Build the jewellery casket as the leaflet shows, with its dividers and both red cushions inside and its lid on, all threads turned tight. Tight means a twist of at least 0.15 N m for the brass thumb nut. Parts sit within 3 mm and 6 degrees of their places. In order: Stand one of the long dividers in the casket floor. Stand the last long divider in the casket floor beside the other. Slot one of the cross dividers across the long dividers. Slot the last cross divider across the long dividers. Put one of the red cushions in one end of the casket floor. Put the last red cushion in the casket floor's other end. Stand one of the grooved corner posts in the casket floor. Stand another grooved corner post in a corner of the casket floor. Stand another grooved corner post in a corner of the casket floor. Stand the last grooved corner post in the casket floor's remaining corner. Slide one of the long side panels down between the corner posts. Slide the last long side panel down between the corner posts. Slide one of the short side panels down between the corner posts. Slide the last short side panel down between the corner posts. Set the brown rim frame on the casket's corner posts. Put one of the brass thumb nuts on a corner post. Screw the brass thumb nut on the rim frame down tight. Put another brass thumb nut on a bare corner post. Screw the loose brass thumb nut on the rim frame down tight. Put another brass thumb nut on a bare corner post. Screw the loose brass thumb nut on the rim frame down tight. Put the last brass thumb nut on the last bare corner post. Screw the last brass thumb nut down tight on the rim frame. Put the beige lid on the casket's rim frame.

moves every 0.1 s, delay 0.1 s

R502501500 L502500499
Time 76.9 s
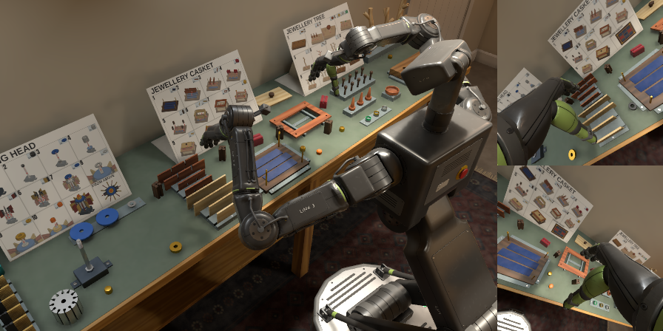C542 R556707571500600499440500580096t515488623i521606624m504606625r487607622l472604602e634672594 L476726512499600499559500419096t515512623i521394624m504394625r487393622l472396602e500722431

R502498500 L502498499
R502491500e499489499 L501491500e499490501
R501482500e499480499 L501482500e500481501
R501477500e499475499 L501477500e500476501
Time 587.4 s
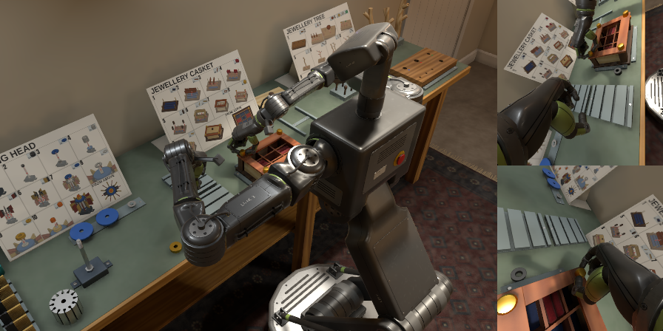C542 R489765554495600495407497536008t517530607i518562608m507545563r490542556l478541551e571712600 L457745501500600500484500401016t517475607i518431607m506457574r490459566l479461560e471700406

R502502500498552497500e464511473
R502502500498552497500
R502502499497552497500e465508467
R502502499497551496500e466497467
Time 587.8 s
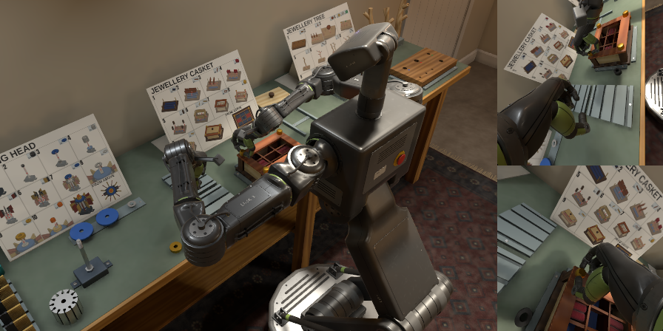C542 R489765554494600495458502591009t517530607i518562608m507545563r490542556l478541551e557717588 L457745501500600500484500401016t517475607i518431607m506457574r490459566l479461560e470700406

R503502499497548496500e469485471
R503502499498539497500e476483477
R503501499499527498500e483485483
R502501499499514498500
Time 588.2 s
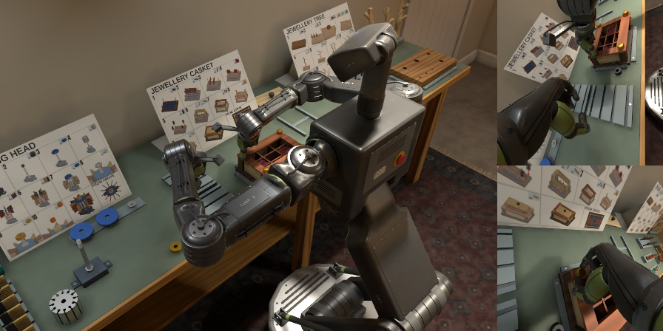C542 R489765554495600496510504599009t517530607i518562607m507545563r490542556l478541551e547711579 L457745501500600500484500401016t517475607i518431607m506457574r490459566l479461560e470700406

hold
hold
hold
R502501499500499500500t501506497i501494498
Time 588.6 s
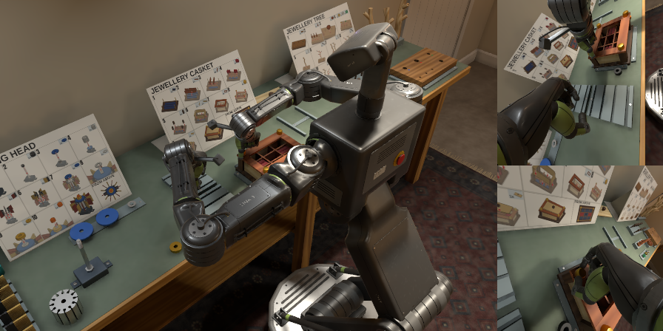C542 R489765554496600496518505598009t517530607i518562607m507545563r490542556l478541551e546711578 L457745501500600500484500401016t517475607i518431607m506457574r490459566l479461560e470700406

R502501499500497501500t500501500i500499500
R502501499500487501500t500498500i500502500
R501501500501475501500t499496502i499503500
R501501500502463502500t500496501
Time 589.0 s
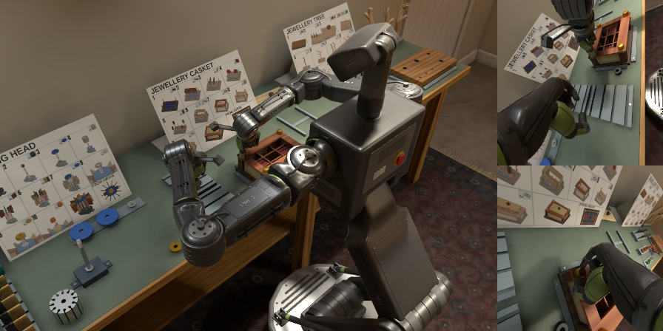C542 R489765554496600496499504600012t518528608i518564607m507545563r490542556l478541551e548709581 L457745501500600500484500401016t517475607i518431607m506457574r490459566l479461560e470700406

R501500500502454502500t500498500
R501500501502450502500t500500498i500501500m500499504r500499502l500499502e529495530
R501500501502449503500m500499506r500499504l501497503
R500500500502449503500i500501500m500498507l500498505e534490529
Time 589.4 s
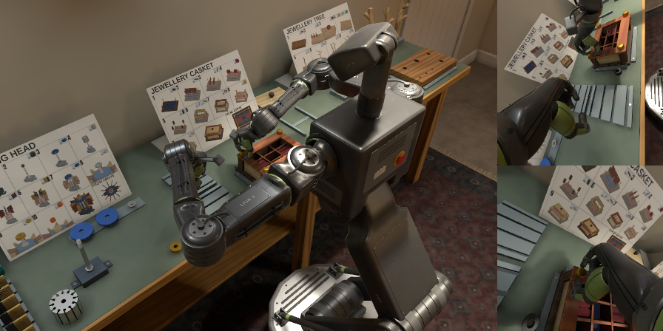C542 R489765554496600495433501574014t517526607i517566608m507544566r490541558l479540553e560707594 L457745501500600501484501401016t517475607i518431607m506457574r490459566l479461560e470699406

R501500500503450503500m500500506r500499506
R501499500503449503500m499500505l500500502e532486522
R501499500502450503500r500499504l501500502
R500500500501458503500m500500502
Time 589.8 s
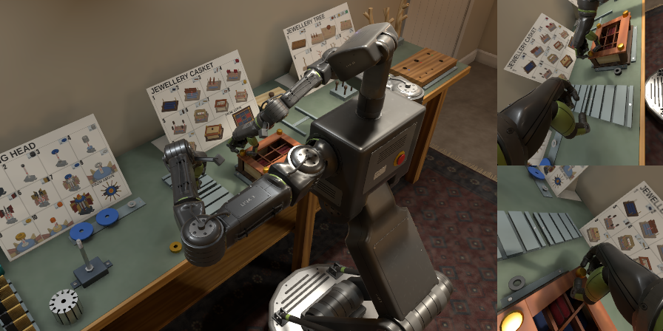C542 R489765553496600497400497507014t517526606i517567608m506543573r490540564l479539556e573702603 L457745501500600500484500401016t517475607i518431607m506457574r490459566l479461560e471700406

R500500501501466502500r500500502l500500502e507482505
R500500501501469502500t500501500m500500501l500500502
R499499501501471502500
R500500501501472502500
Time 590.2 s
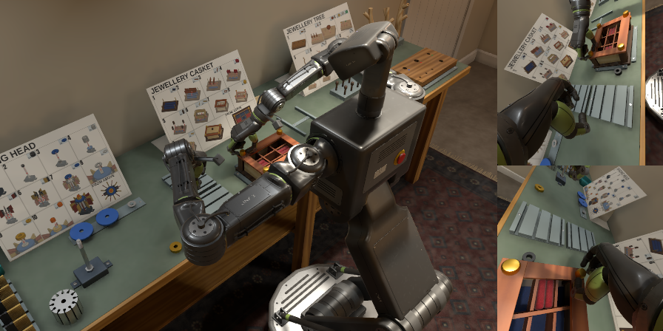C542 R489765553496600496411495455013t517527607i517567608m506543574r490540566l479539559e574695604 L457745501500600500484500401016t517475607i518431607m506457574r490459566l479461560e471699406

R501500500501473502500e500520500
R501501500501472501500e502540499
R502502500502466501500e494548492
R502501500502460502500
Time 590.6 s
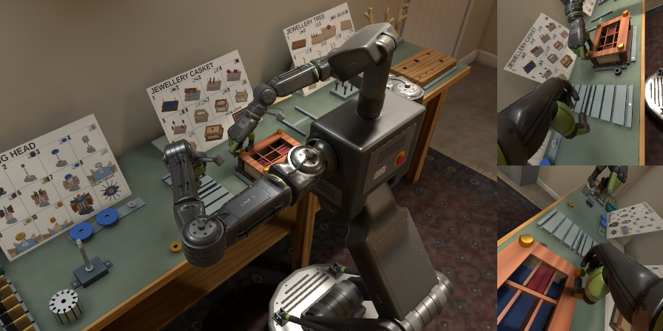C542 R489765553496600495441494420013t517527607i517567608m506543574r490540566l479539559e574710602 L457745501500600500484500401016t517475607i518431607m506457574r490459566l479461560e471700406

R502502499503455502500
R502501499503451502500
R502501499503449502500
R502501499503449503500e456492466
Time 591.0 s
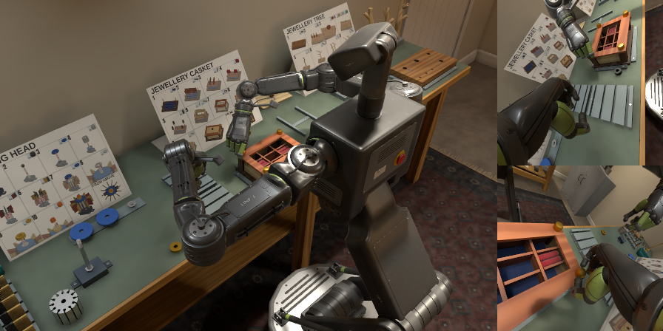C542 R489765553496600495509495401013t517527606i517567608m506543574r490540566l479539559e561715592 L457745501500600500484500401016t517475607i518431607m506457574r490459566l479461560e471700406

R502501499503455502500e463484467
R502501500503464502500
R502500501503477501500
R502501501502490500500
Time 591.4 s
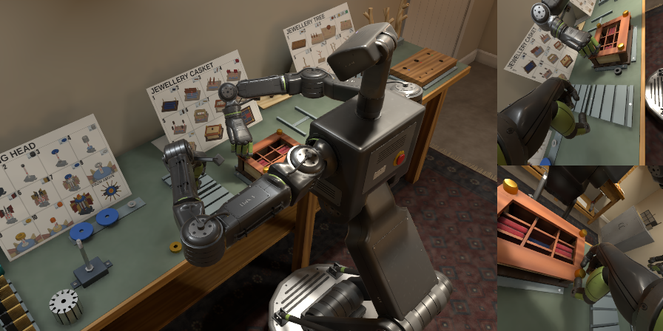C542 R489765553495600494551497414013t518527607i517567608m506543574r490540566l479539559e549711581 L457745501500600500484500401016t517475607i518431607m506457574r490459566l479461560e471700406

hold
hold
hold
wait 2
R500500500t500505500i500495500
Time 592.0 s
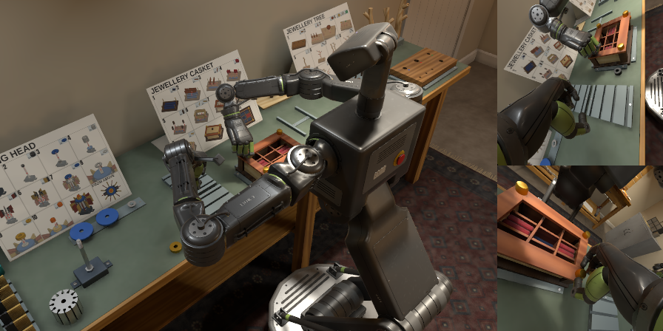C542 R489765553496600495553498415013t517527607i517567608m506543574r490540566l479539559e548711580 L457745501500600500484500401016t517475607i518431607m506457574r490459566l479461560e471700406

R500500501500503500500
R501500501500513500500t500503500i501495500
R501501500499525500500t500498499i500499499
R501501501498537499500t500502498i501496498m500500499r500500499e528504529
